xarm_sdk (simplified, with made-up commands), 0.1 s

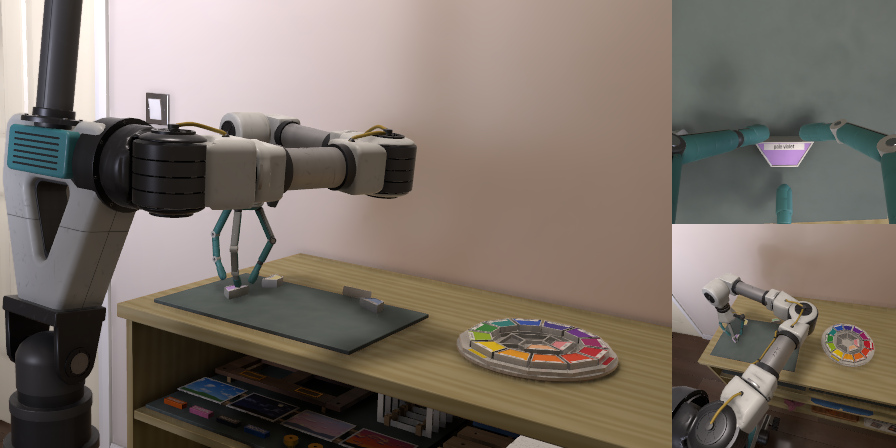R 480 38 47, 0 0 -100, -85 52 0, 48, tips 0 -22 200, 19 11 200, -41 24 200. Base. Camera -776 -1072 494, 80 56 -19, 58 -81 4
arm.set_servo_cartesian([479.9, 38.4, 47.1, -179.9, 0.0, -121.6])
arm.set_gripper_position(234)
arm.move_thumb(0.0, -21.9, 199.8)
arm.move_index(19.5, 11.3, 199.6)
arm.move_middle(-40.8, 23.7, 199.7)
base.move(0.0, 0.0, 0.0)

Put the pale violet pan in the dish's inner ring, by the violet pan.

arm.set_servo_cartesian([479.4, 40.9, 44.0, -179.9, 0.1, -121.6])
arm.set_gripper_position(235)
arm.move_index(20.0, 11.7, 199.6)
arm.move_middle(-40.1, 23.3, 199.7)
base.move(0.0, 0.1, 0.0)
